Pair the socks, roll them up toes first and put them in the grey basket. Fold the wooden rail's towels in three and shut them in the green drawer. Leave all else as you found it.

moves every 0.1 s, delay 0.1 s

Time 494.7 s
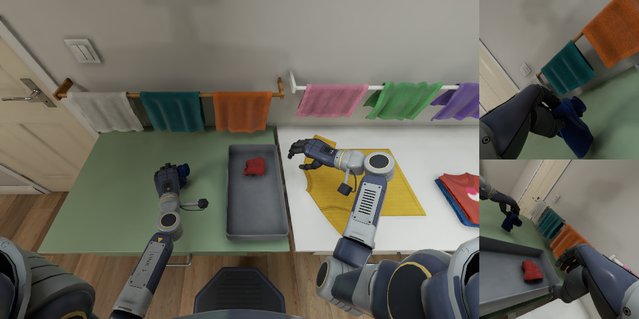C556 R554639341464588529431453556037t515521624i521573625m504573625r487573622l472576609e562631250 L444660338481576562522565427011t516462622i521435625m504436624r488440622l472438609e443627211 E500555

R517487503501510500500 L530489497497502500500
R516487502500510500500 L529491497498503500500
R515488502500510500500 L528493497498503499500
R515488503501509500500 L528494497498503499500
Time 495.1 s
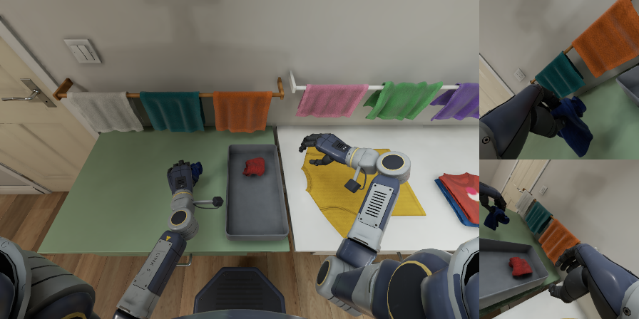C556 R563633343469588535442453566037t515521624i521573625m504573625r487573622l472576609e562631250 L459655337485579560520562424011t516462622i520435625m504436624r488440622l472438609e442628213 E500555

R515489504501509500500 L529495497498504500500
R515489505501509500500 L530496497498504500500
R515489505501509501500 L531496498498503499500
R514489505501509501500 L531496497498503499500
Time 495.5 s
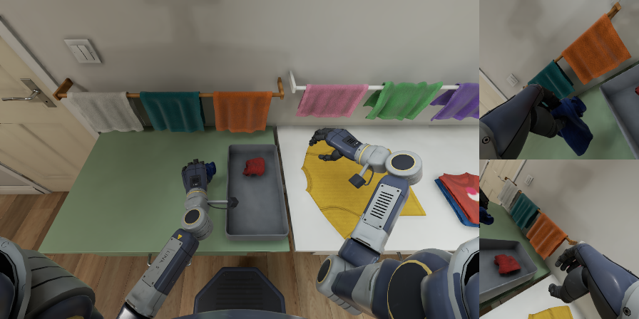C556 R569629345473588540450452572037t515521624i521573625m504573625r487573622l472576609e563631251 L471653336488581558516559421011t516462622i520435625m504436624r488440622l472438609e442629217 E500555

R513490505501509500500 L531496497498503500500
R512490505501509500500 L531497497498503500500
R510490505501510500500 L530498497498503499500
R508491504501509500500 L530498497498504499500
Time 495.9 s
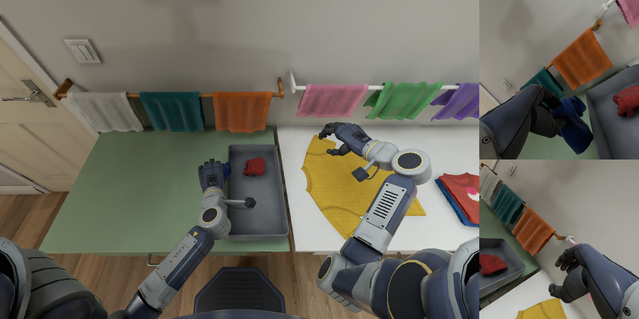C556 R576624348478587544461451578037t515521624i521573625m504573625r487573622l472576609e563631252 L485652335491582556513557419011t516462622i520435625m504436624r488440622l472438609e443631223 E500555

R506493504500508500500 L529499497
R505493504500508500500 L530500496499503500500
R504493503501507500500 L532503496499503500500
R503493503501506500500 L532507496499502500500
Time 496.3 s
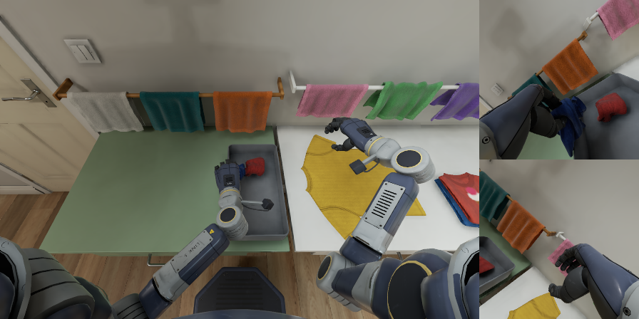C556 R580621351485587548473450582037t515521624i521573625m504573625r487573622l472576609e563631252 L500652334494584554509555417011t516462622i520435625m504436624r488440622l472438609e447632233 E500555

R503493503500506500500 L531511496499502500500
R502494502500506500500 L529514496499503500500
R501495501500505500500 L522516496
R500495500500505500500 L515518495499502499500
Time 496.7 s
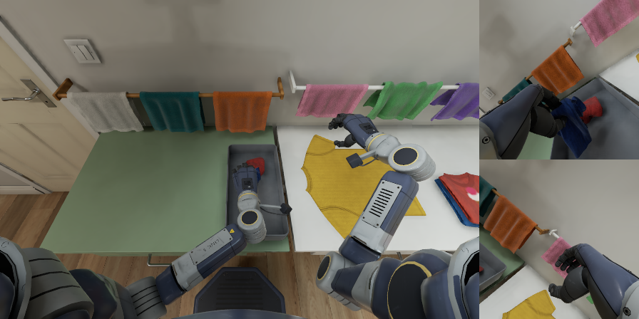C556 R581618353489586549481450584037t515521624i521573625m504573625r487573622l472576609e562631252 L514657333496584553506554416011t516462622i520435625m504436624r488440622l472438609e451632240 E500555

R499494500500505500500 L509523495
R498495499500505500500 L506528495500502500500
R499497499501505500500 L503529494
R499498499501504500500 L501528491
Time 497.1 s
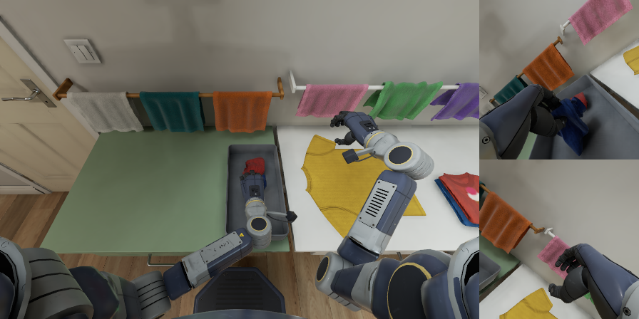C556 R581616353493586550487450586037t515521624i521573625m504573625r487573622l472576609e562631251 L518668331497585553505553415011t516462622i520435625m504436624r488440622l472438609e452632242 E500555

R499499499500503500500 L500525487
L499520483
L499515484
R499499498 L499510487
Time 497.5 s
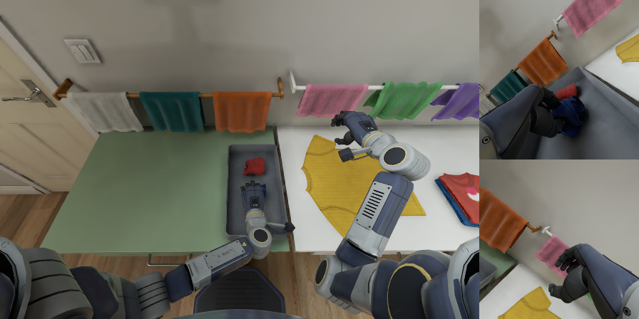C556 R581616353494586550491450586037t515521624i521573625m504573625r487573622l472576609e561631251 L519679325497585553505553416011t516462622i520435625m504436624r488440622l472438609e452632241 E500555

hold
L500501497
hold
hold
L499497500501500500500
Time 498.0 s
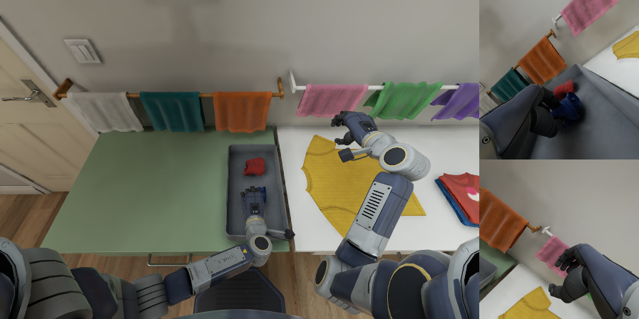C556 R581616353494586550491450586037t515521624i521573625m504573625r487573622l472576609e561631251 L519681323497585553505553416011t516462623i520435625m504436624r488440622l472438609e452632241 E500555

L499493501502500500500
L499489502503500500500
L499487503504500500500
L499487505505501500500
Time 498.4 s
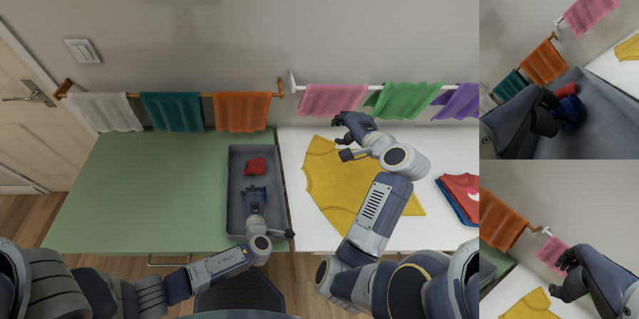C556 R581616353494586550491450586037t515521624i521573625m504573625r487573622l472576609e561631251 L519678324497583556505556417011t516462622i520435625m504436624r488440622l472438609e451632240 E500555

L499487507505501500500
L499488508505500500500
L499490510505500500500
L499492512505500500500
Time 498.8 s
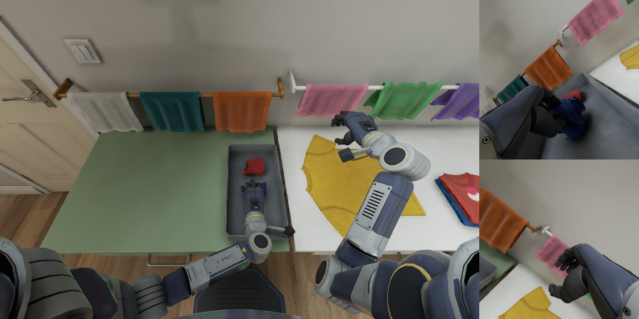C556 R581616353494586550491450586037t515521624i521573625m504573625r487573622l472576609e561631251 L518672327497579561504561421011t516462622i520435625m504436624r488440622l472438609e451632240 E500555

L500493513505500500500
L500495513504500500500
L499496513504500500500
L499497511503500500500
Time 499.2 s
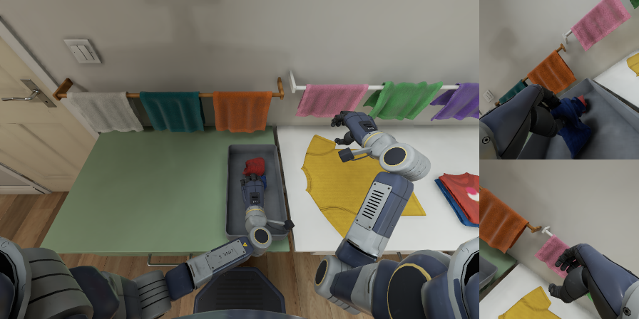C556 R581616353494586550491450586037t515521624i521573625m504573625r487573622l472576609e561631251 L519670333497575567504567426011t516462622i520435625m504436624r488440622l472438609e453632242 E500555

L499498507502500500500
L499498503
L499499500501500500500
hold
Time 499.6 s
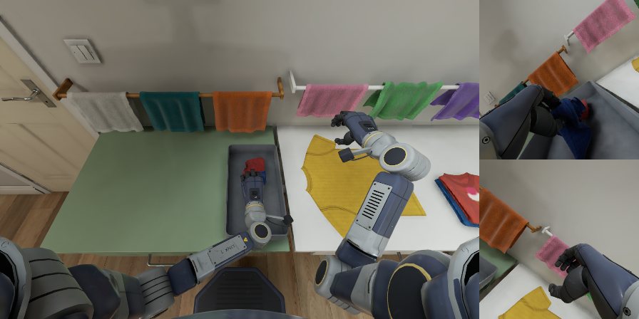C556 R581616353494586550491450586037t515521624i521573625m504573625r487573622l472576609e561631250 L518669337497572569504569428011t516462622i520435625m504436624r488440622l472438609e454632244 E500555

hold
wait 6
L499499500
L499495500
L499490501501500500500
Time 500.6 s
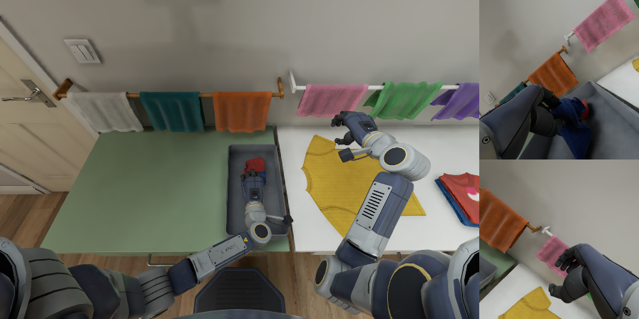C556 R581616353494586550491450586037t515521624i521573625m504573625r487573622l472576609e561631250 L518669337497572569503569428011t516462622i520435625m504436624r488440622l472438609e454632244 E500555

L500487502502500500500
L500486503503500500500
L499488503503500500500
L499491502503499500500
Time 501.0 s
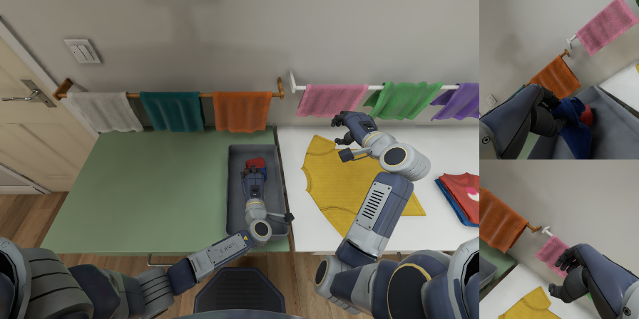C556 R581616353494586550491450586037t515521624i521573625m504573625r487573622l472576609e561631251 L518663339497570571503571430011t516462622i520435625m504436624r488440622l472438609e454632244 E500555

L499494502503499500500
L500498502503500500500
L499504501
L499509500
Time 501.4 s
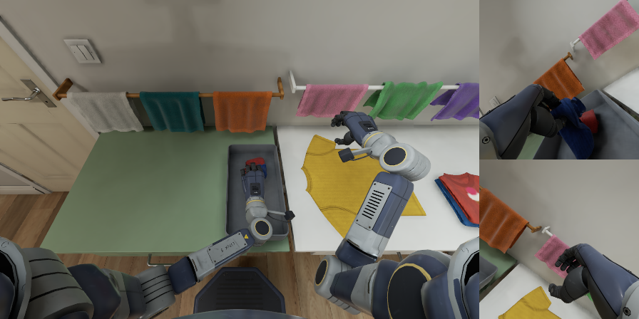C556 R581616353494586550491450586037t515521624i521573625m504573625r487573622l472576609e561631250 L518661340496567574504574433011t516461622i520435625m504436624r488440622l472438609e454632244 E500555

L499510498
L500510495499500500500
L500508492
L499507490499500500500
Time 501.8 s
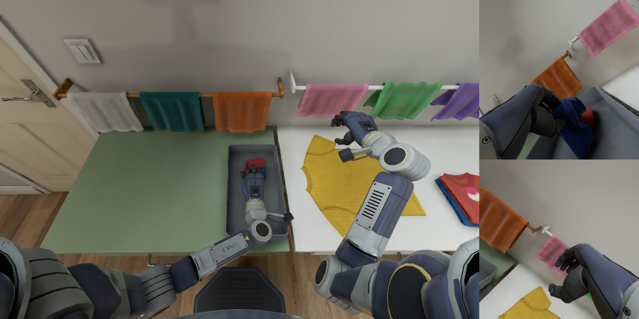C556 R581616353494586550491450586037t515521624i521573625m504573625r487573622l472576609e561631250 L518666339496568573504574432011t516461622i520435625m504436624r488440622l472438609e455632245 E500555

L499506489498500500500
L499504489497500500500
L500503489496500500500
L500503489496500500500
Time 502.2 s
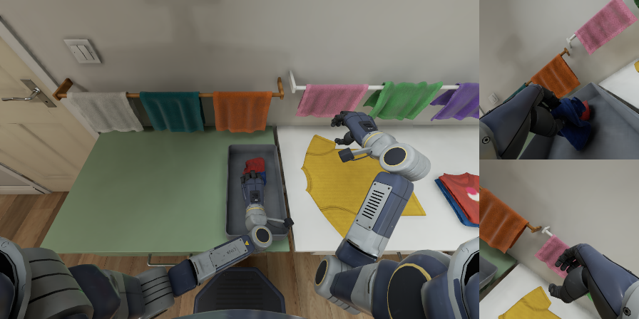C556 R581616353494586550491450586037t515521624i521573625m504573625r487573622l472576609e561631250 L518668335496570572504572430011t516461622i520435625m504436624r488440622l472438609e454632244 E500555

L500503489496500500500
L499505489496500500500
L499505490496501499500
L500506491495501500500
